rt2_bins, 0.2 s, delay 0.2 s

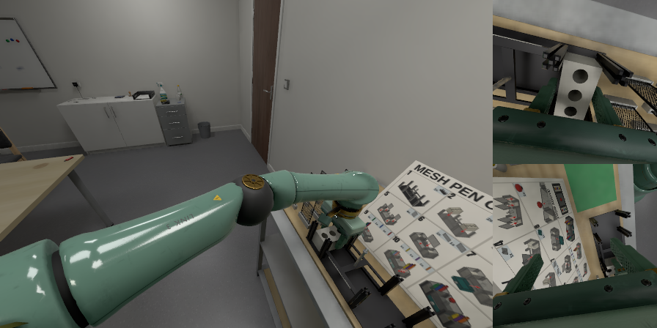R 431 -328 277, -1 0 -100, -57 82 0, 110. L 540 -95 62, 0 0 -100, 78 63 0, 56. Base. Camera 150 35 546, 76 33 -56, 39 -92 0

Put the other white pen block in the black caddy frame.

0 130 123 131 130 127 131 0 128 128 134 128 128 128 125 128 128 128
